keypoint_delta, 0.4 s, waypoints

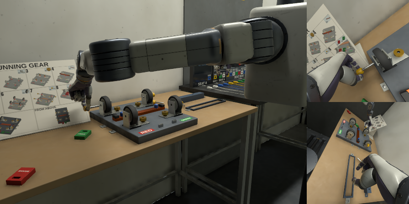R 353 172 1207, 0 100 0, -95 0 -32, 15, tips 15 25 124, 15 68 125, 7 43 74, -10 40 66, -21 39 60. L -285 262 941, 2 100 2, 63 0 -78, 8, tips 15 -31 124, 15 -62 125, 6 -45 62, -11 -43 56, -22 -42 51. Base. Camera 1164, -1 25 97, 100 2 0

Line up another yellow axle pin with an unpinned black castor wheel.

R500500500t500500501i500500500m499500500r500500500l500500500 L506499505496500506505500494t501483495i503516494m500500501r500501500l500500500 B500500500
